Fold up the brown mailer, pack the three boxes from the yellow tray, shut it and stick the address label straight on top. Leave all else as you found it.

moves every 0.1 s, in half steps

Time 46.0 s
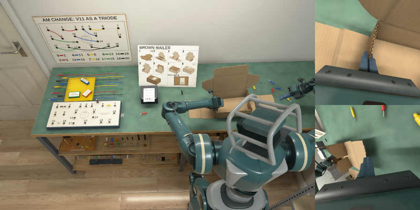C556 R693818474439579509579561500000e718754397 L587834474515586548599483500003e508771424

R479588502
R439568502e492516514
R422518503505504497525e504488493
R434458504514510496500
R435422503519514491540 L501512502505500504500
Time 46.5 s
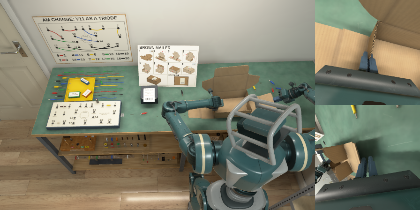C556 R680822475441579517580560500013e718755397 L586834474513587548599485500003e508770424

R420422503521514485533 L506512502504498509500
R413434505519512483534 L508512502504498516500
R403452506517510482500 L508512502505500518500
R400472507513508483520 L508512502504500516500
R398494507507504483500e463458552
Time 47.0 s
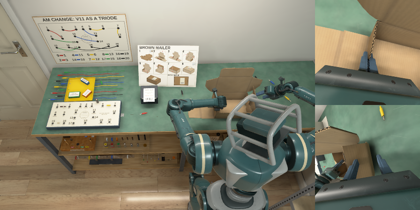C556 R658809476455583534588548500053e719745395 L587834474501587548600499499003e516769427

R405522507503500488503
R421554507500500494500e459502557 L502512501504498501500
R448574506499502487492e457516557
R479576507502502469500e456514552 L502512501
R499564510506502456488e453506549
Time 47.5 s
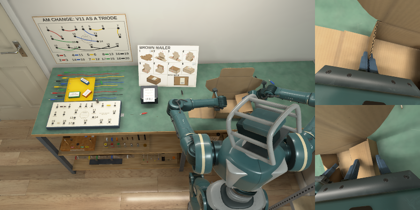C556 R640823477472589537595530500045e707743410 L587834474500587548600500500003e516769427

R511552511507502446500e449514550
R516544511508502440500 L502510501504498501523
R517530513509502438500 L502506501
R518520509507500452460 L502494499
R519510505503500474460e477504514 L502478499504500499500
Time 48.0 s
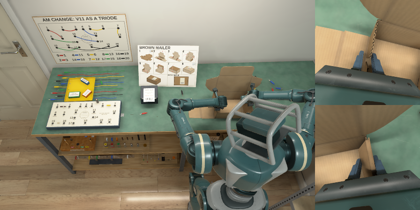C556 R643831480515589543599484500033e691744422 L587833474500587549600500500026e516769428

R516502500500500492464e505512497 L502472499e496484501
R513502499e512516495 L501482498e498484501
R508506500499500498500e507512498
R506506500499500498500
R504504499498500506500
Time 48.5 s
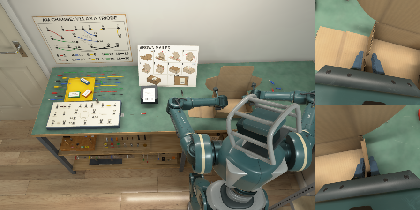C556 R645831480512589543599486500015e694747421 L587830473500587550600500500026e515766428

R501504498498502520500
R500504500498502522500
R502504501499500510500
hold
hold
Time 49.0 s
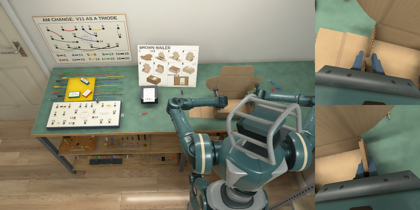C556 R645831480500590543600500500009e700749417 L587830473500587550600500500026e516766428

R500502500
hold
hold
L500500500
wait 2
R502518501500500492500 L501468496
R501532502500500485500 L502438492
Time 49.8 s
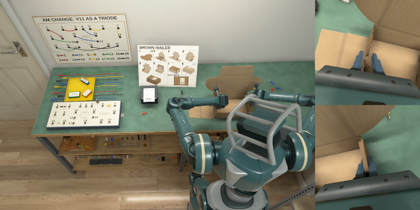C556 R644831480502590543600498500009e699749418 L588825473501586550600499500026e515765428

R504542501498502477500 L502424492
R506550500498502470508 L501432496
R506552500497502472505 L500458500
R504542499497502481506
R505542497498502485500
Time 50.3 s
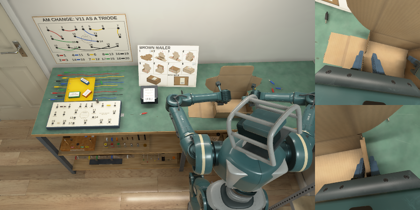C556 R645833480512589543599487501016e694749421 L588813471500586551600500500026e514758428

R504542499497502487510
R502544499500504492500
R501538502505504497500
R501540502506504500500
R503542503508504500500
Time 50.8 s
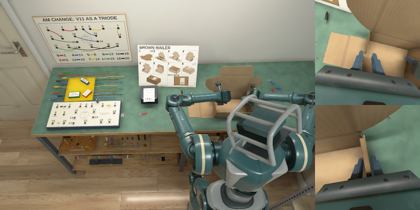C556 R645835480512591539599486502026e693750422 L587813471500586550600500500026e514758428

R503540505
hold
R505538505511504497495
hold
hold
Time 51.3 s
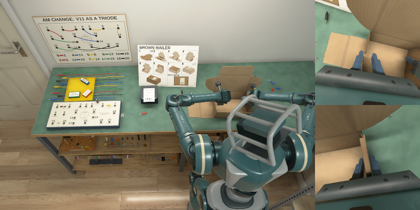C556 R644835479511592538599488502021e693750422 L587813471500586550600500500026e514759428

hold
hold
hold
hold
L502504509
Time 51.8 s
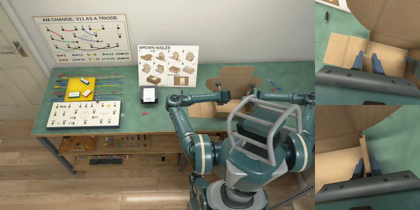C556 R644835479511592538599488501021e693750422 L587813471500586550600500500026e514758428

hold
hold
L501504504
hold
hold
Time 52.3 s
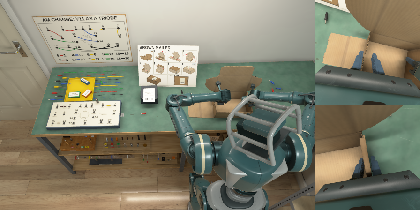C556 R645835479511592538599488501021e693750422 L588813472500586550600500500026e514759428

hold
hold
hold
hold
hold
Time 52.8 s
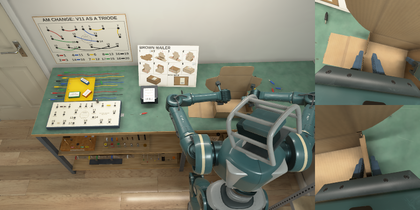C556 R645835479511592538599488501021e693750422 L587813472500586550600500500026e514759428

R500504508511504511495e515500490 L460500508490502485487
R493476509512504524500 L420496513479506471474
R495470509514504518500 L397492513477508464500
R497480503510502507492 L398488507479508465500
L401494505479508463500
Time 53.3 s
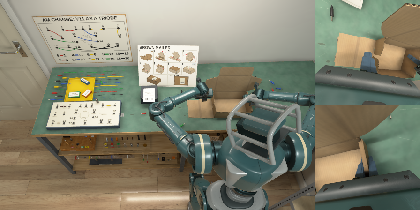C556 R644831480501591542600500499010e698749418 L569812474523590536597477497000e491761416

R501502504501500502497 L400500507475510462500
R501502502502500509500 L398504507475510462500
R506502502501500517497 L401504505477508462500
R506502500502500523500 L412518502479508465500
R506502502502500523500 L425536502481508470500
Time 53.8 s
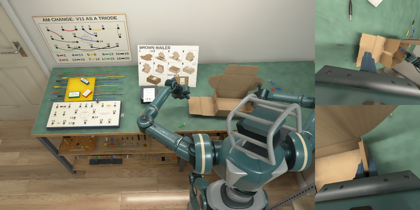C556 R645831480489590542599513499009e703750415 L541814475558581512582442499000e477766401

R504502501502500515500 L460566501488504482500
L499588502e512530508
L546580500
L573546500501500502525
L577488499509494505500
